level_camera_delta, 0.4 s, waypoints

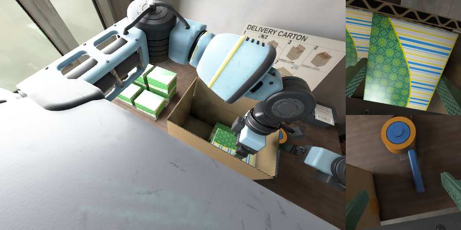R 404 373 83, 26 87 42, 86 0 -52, 110. L 202 380 116, -11 98 -17, -52 -20 -83, 100. Base. Head 31 57. Camera 575, 0 84 54, 100 0 0

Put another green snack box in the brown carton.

R500500500 L500575500500500500494
